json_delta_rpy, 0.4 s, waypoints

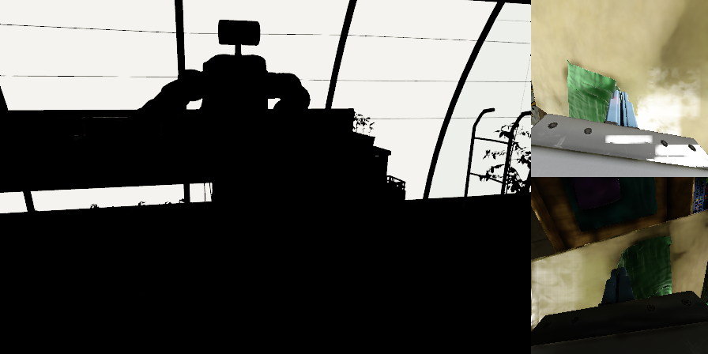R 741 -82 873, 0 40 -91, 0 91 40, 2. L 967 -83 873, 0 41 -91, 0 -91 -41, 2. Base. Camera 2051 -315 1282, -95 22 -23, 22 97 1

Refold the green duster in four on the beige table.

{"right": {"position": {"x": -1.9, "y": 55.5, "z": 11.2}, "rotation": {"roll": -26.8, "pitch": -0.1, "yaw": -0.1}, "grip": 0.00}, "left": {"position": {"x": -1.7, "y": 55.6, "z": 11.6}, "rotation": {"roll": -27.0, "pitch": 0.1, "yaw": -0.2}, "grip": 0.00}}
